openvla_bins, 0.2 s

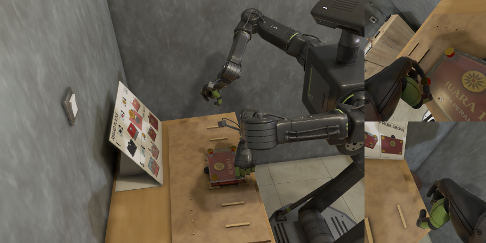R 134 -81 1533, 11 79 60, -68 -38 63, 21, tips 17 22 106, 17 72 108, 7 43 74, -10 41 65, -21 39 60. L 223 202 1278, 11 80 59, 31 -60 74, 9, tips 17 -30 106, 18 -63 108, 7 -45 63, -10 -41 56, -22 -42 51. Base. Camera 992, -11 -80 -59

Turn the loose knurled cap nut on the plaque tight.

128 128 128 128 128 128 55 128 128 128 128 128 128 128 128 128 128 128 128 128 128 128 127 129 127 138 199 181 0 128 128 128 128 128 128 128 128 128 128 127 127 128 128 128 128 128 128
